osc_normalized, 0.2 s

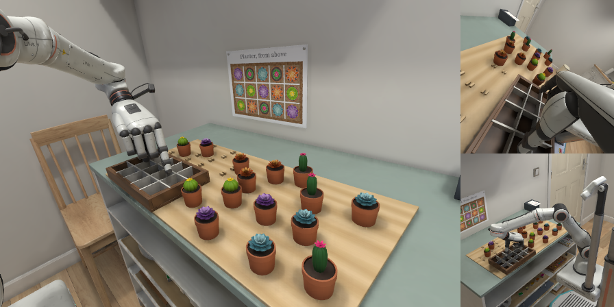R 495 280 78, 0 -8 -100, -8 -99 8, 99, tips 21 -16 175, 22 147 177, 9 61 106, -14 57 94, -30 55 85. Base. Camera 201 -396 375, 61 70 -39, 72 -68 -10

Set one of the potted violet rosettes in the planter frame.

[0.064, 0.009, 0.013, -0.002, 0.001, 0.062, -0.30, -0.001, 0.057, 0.009, -0.002, -0.052, 0.012, 0.000, 0.000, 0.000, 0.000, 0.000, 0.000, 0.000, 0.000, 0.000, 0.000, 0.000, 0.000]
